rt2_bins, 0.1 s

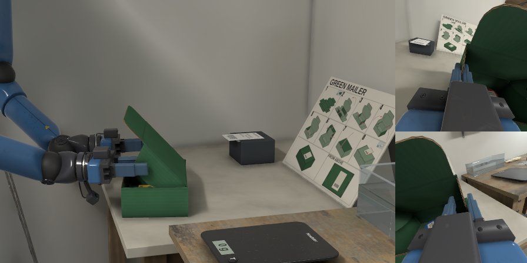R 452 -154 971, 99 -16 3, -15 -99 -7, 30. L 469 49 971, 100 0 3, 0 -100 7, 7. Base. Camera 418 -1516 1379, 11 97 -23, 99 -12 0

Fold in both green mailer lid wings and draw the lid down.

0 113 133 131 125 130 130 95 128 128 128 128 128 128 255 128 128 128
